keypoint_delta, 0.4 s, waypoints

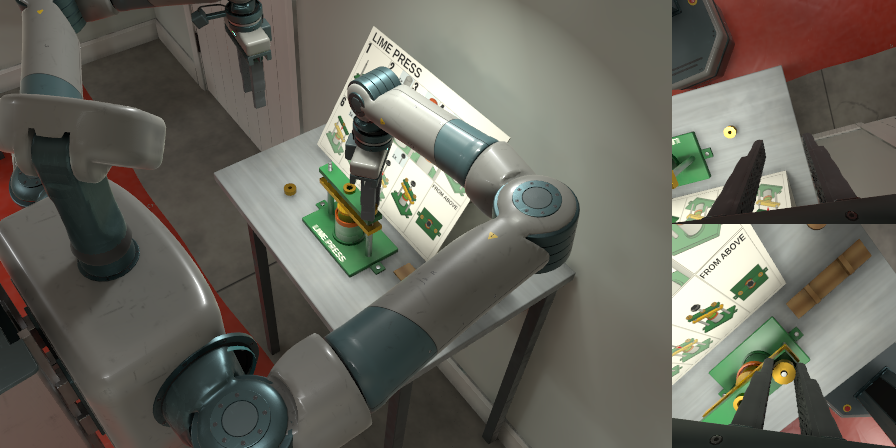R 56 926 842, 0 100 0, -28 0 -96, 27. L -177 889 1128, 0 100 0, -44 0 90, 47. Base. Camera 1078, -1 76 65, 100 1 0

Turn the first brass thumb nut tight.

R500499501506500514496500484 L500500500 B500500500
